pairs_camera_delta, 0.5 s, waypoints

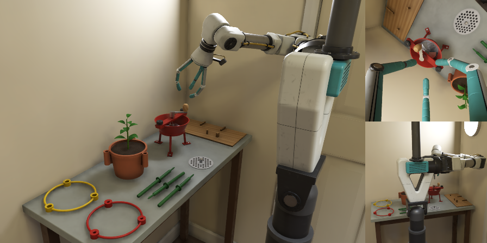R 20 -128 1295, -34 70 63, -45 47 -76, 50, tips 0 -32 200, 27 16 200, -27 16 199. Base. Camera 1488, 2 -92 -38

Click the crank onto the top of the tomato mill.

done
